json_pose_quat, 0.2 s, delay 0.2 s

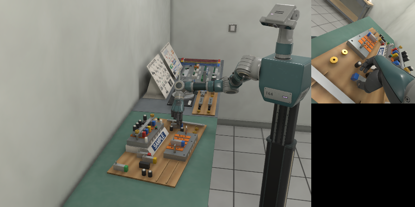R 69 -591 58, -1 0 -100, 85 52 -1, 30, tips 15 24 124, 23 69 125, 6 70 125, -10 40 66, -21 39 60. Base. Camera 1581 572 959, -69 -62 -38, -67 74 -1
{"arm": {"position": [0.069, -0.591, 0.058], "rotation": [0.002, -0.490, -0.872, 0.002], "gripper": 0.030, "thumb": [0.015, 0.024, 0.124], "index": [0.023, 0.069, 0.125], "middle": [0.006, 0.070, 0.125], "ring": [-0.010, 0.040, 0.066], "little": [-0.021, 0.039, 0.060]}, "base": [0.000, 0.000, 0.000]}

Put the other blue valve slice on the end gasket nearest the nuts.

{"arm": {"position": [0.068, -0.593, 0.051], "rotation": [0.006, -0.486, -0.874, 0.001]}}
